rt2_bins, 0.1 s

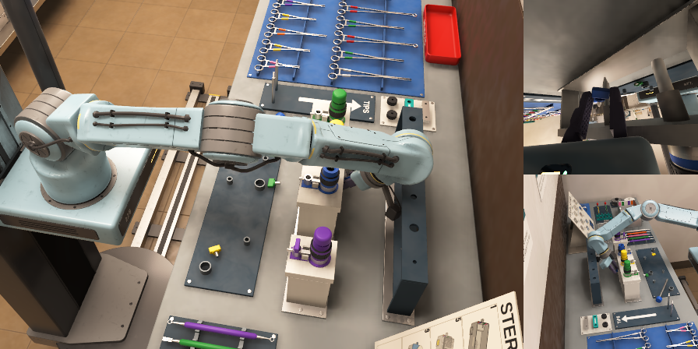R 650 71 66, -49 26 -83, -48 -88 1, 26. Base. Camera 597 -623 917, -12 62 -77, 98 19 0

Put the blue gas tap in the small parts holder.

0 130 131 131 133 121 119 254 128 128 128
